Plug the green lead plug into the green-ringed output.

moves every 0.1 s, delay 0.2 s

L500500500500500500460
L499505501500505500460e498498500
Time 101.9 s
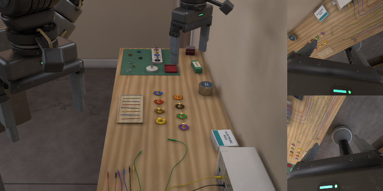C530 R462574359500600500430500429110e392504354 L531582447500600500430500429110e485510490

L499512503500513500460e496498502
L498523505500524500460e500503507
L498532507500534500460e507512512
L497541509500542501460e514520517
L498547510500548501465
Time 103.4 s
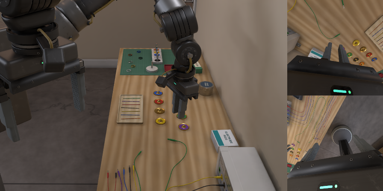C530 R462575359500600500430500429110e392504354 L528638457497600501464498593022e500532499

L499537503499539501500
L500528502498529500500
L500517501499518500500
L499507500499508500500
hold
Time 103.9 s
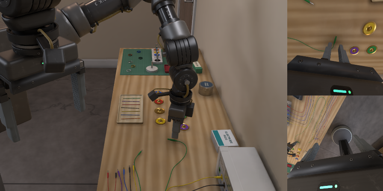C530 R462575359500600500430500429110e392504354 L528657459496600501530500595022e507543496

hold
hold
L500500500500500500491
L499501499
L499503499500499500500
L498504498500498500500
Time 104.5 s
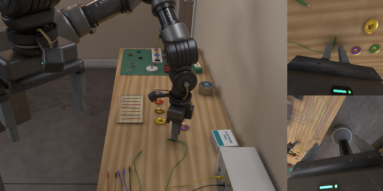C530 R462575359500600500430500429110e392504354 L528658459497600501534500594021e508544496

L499505498500497500500
L499505498
L499506499
L499505499
L500505500
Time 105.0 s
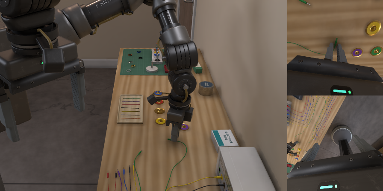C530 R462575359500600500430500429110e392504354 L527660458496600501531500595013e509545495

L500504500
L500503500
L500502500
L500503500
L500500500
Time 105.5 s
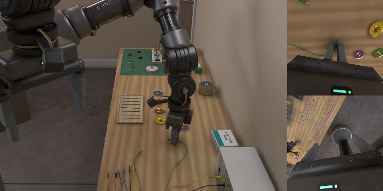C530 R462575359500600500430500429110e392504354 L527662458496600501531500595013e510547494

hold
hold
hold
hold
hold
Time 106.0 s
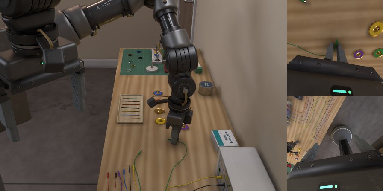C530 R462575359500600500430500429110e392504354 L527662458497600501531500595013e510547494

L500500500500500500487
hold
hold
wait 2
L500497500
L500492500
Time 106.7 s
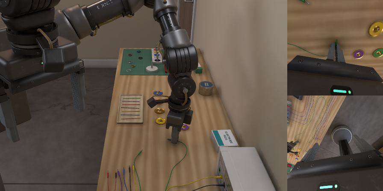C530 R462575359500600500430500429110e392504354 L527662458497600501531500595005e510547494

L499486499499505500500
L499481497498512500500
L501479492496525499500
L503479485494538498500
L505484478492546497500
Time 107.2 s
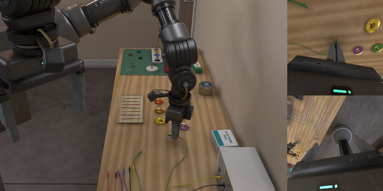C530 R462575359500600500430500429110e392504354 L527657457497600499541502591005e508544496

L506489473491548496500
L508494472491548494500
L508497471492549493500
L509499471492549491500
L509499471492548490500
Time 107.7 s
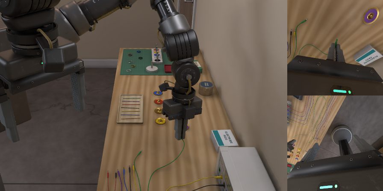C530 R462575359500600500430500429110e392504354 L530651445499599487594505534005e506539494

L510500471492547489500
L510500471492548488500
L511501472493547487500
L511501472493547485500
L512502473493546484500
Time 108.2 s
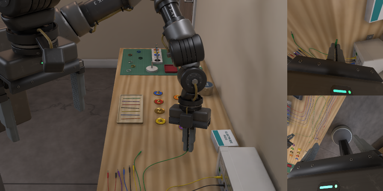C530 R462575359500600500430500429110e392504354 L535651431501597475588487454005e509539487

L513502473493547483500
L513503477494541484500
L511503483496532486500
L509503487496525488500e502494474
L509502490497519491500e500487462
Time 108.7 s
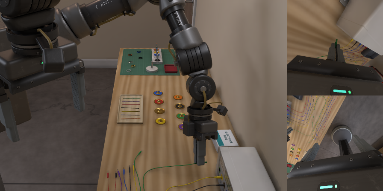C530 R462575359500600500430500429110e392504354 L542652418503593463527464411005e512541480

L509502493498512495500e500489462
L506501496500505498500e500496478
L503501499500502499500e500499491
L501500500
hold
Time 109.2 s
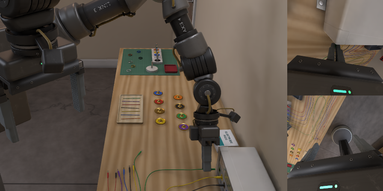C530 R462575359500600500430500429110e392504354 L545653414503591460501460408005e512538466

hold
hold
hold
L502500500
L504500500
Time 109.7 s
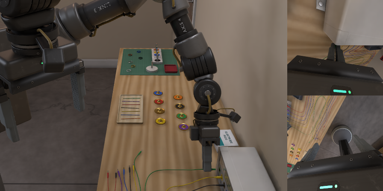C530 R462575359500600500430500429110e392504354 L546653414503591459500459409005e512538465

L506500499
L506500499
L505500499
L505500500
L505500500
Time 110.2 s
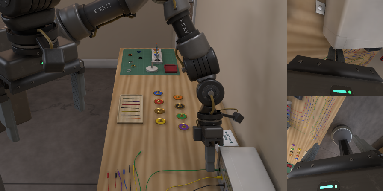C530 R462575359500600500430500429110e392504354 L548653414503591459500459409005e513538465

L505500500
L506500501
L507500501
L508500501
L508500501
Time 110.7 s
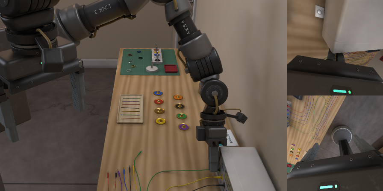C530 R462574359500600500430500429110e392504354 L550653414503591459500459409005e513539464

L509500501
L508500501
L508500501
L501500500500500499500
hold
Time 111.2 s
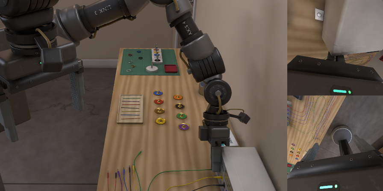C530 R462574359500600500430500429110e392504354 L551653414502591459500459409005e514540464

hold
hold
L501500501
hold
L501500501500499499500
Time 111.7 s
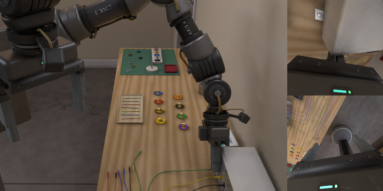C530 R462575359500600500430500429110e392504354 L551653414502591459500459409005e514540464

L500500501
L499500501
hold
hold
hold
L499500501500500500514
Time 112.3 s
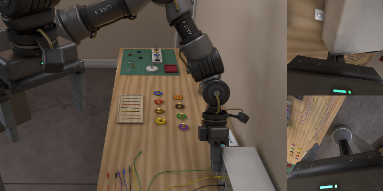C530 R462575359500600500430500429110e392504354 L551653414504591459500459409005e514540465

L499500501500500500511
hold
hold
L499497500
L498493502
L496487505
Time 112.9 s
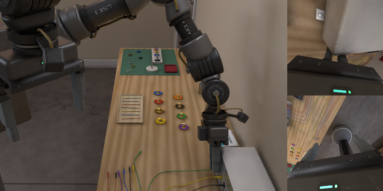C530 R462575360500600500430500429110e392504354 L551653415504591459500459409016e514540465

L493480508
L491474509
L487471509
L484470509
L481470508
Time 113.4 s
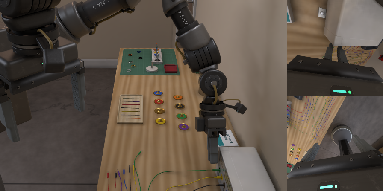C530 R462575359500600500430500429110e392504354 L549646417504591459500459409016e510534469

L480473506
L480477503e483480512
L484484501e488488511
L491492500e494494508
Le498499503
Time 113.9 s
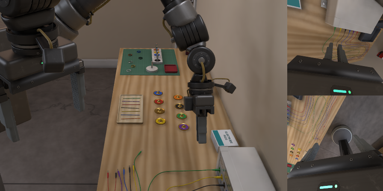C530 R462574359500600500430500429110e392504354 L540632421504591459500459409016e501522475

L500500500
hold
hold
hold
hold
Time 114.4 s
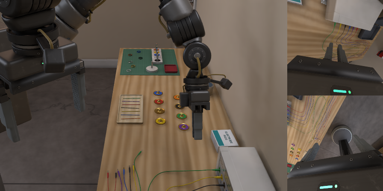C530 R462575359500600500430500429110e392504354 L538630421504591459500459409016e499520477

L500499499
hold
hold
L499500500
hold
hold
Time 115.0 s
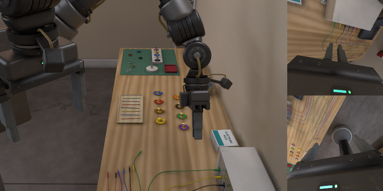C530 R462575359500600500430500429110e392504354 L538630421503591459500459409016e499520477

hold
hold
hold
hold
hold
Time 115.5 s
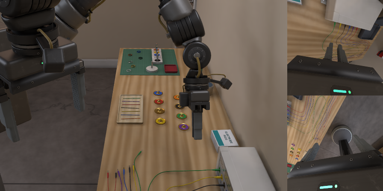C530 R462575359500600500430500429110e392504354 L538630421504591459500459409016e499520477

hold
hold
hold
hold
hold
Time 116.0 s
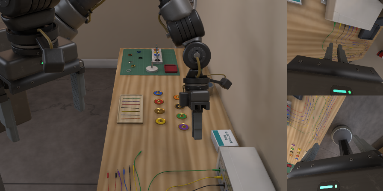C530 R462575359500600500430500429110e392504354 L538630421504591459500459409016e499520477

done
